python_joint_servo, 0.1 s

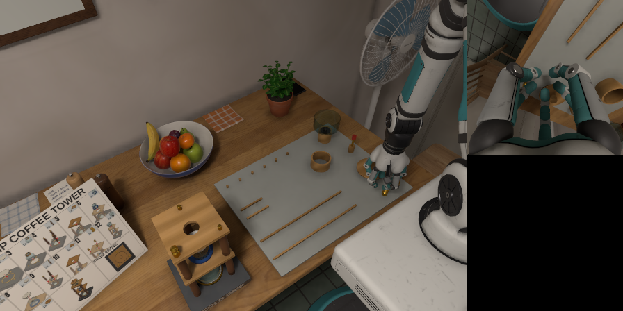R joints 35 38 135 3 8 -19, 336 -192 103, 0 1 -100, 95 -31 0, 32, tips 0 -24 146, 23 -8 147, 14 19 147, -14 19 147, -23 -8 147. Torso joints 778. Base. Camera -6 464 949, 62 -29 -73, -51 -85 -10
arm.servo_j([0.614, 0.657, 2.355, 0.045, 0.134, -0.340])
arm.gripper.move(0.032)
arm.move_thumb(0.000, -0.024, 0.146)
arm.move_index(0.023, -0.008, 0.147)
arm.move_middle(0.014, 0.019, 0.147)
arm.move_ring(-0.014, 0.019, 0.147)
arm.move_little(-0.023, -0.008, 0.147)
torso.move(0.778)
base.move(0.000, 0.000, 0.000)

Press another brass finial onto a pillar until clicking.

arm.servo_j([0.697, 0.742, 2.293, -0.008, 0.108, -0.370])
